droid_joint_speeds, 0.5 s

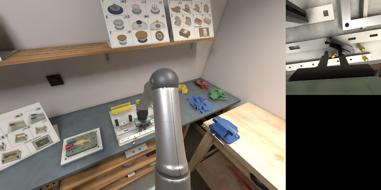R joints 22 38 11 115 -14 28 4, 492 -101 884, 0 0 -100, -7 -100 0, 33. Torso joints 578. Base. Camera 12 114 1604, 73 -33 -60, -41 -91 0

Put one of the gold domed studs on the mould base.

[0.00, 0.00, 0.00, 0.00, 0.00, 0.00, 0.00, 0.78, 0.000, 0.000, 0.000, 0.000]
